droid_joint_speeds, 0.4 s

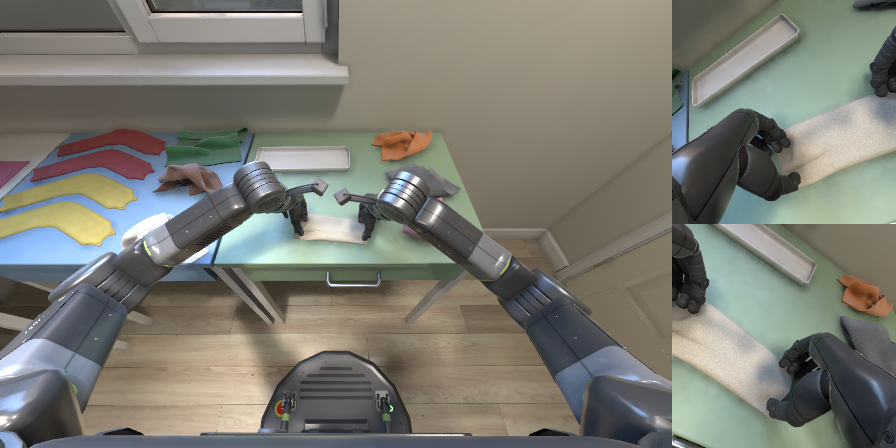R joints 48 27 -51 112 -150 93 -120, 477 -73 779, -14 14 -98, 99 0 -14, 44, tips 15 18 124, 21 78 125, 4 76 124, -12 76 122, -27 79 109. L joints 55 32 -56 109 39 -88 62, 487 91 780, -18 -14 -97, -98 0 18, 35, tips 15 -21 124, 21 -71 125, 4 -71 125, -13 -72 121, -28 -74 109. Torso joints 215. Base. Head 0 48. Camera 129 0 1290, 58 0 -82, 0 -100 0

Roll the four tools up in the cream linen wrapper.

[-0.02, 0.02, -0.02, 0.04, -0.05, -0.03, 0.01, 0.51, 0.000, -0.015, 0.002, 0.000, 0.004, 0.002, -0.002, 0.007, 0.002, 0.000, 0.015, -0.003, 0.000, 0.014, -0.001, -0.03, 0.02, -0.01, 0.05, -0.11, 0.06, 0.03, 0.74, 0.000, -0.006, 0.000, 0.002, 0.001, 0.000, 0.000, 0.002, -0.001, 0.000, 0.006, 0.000, 0.000, 0.005, 0.000, 0.000, 0.000, 0.000, 0.000, 0.00, 0.00]
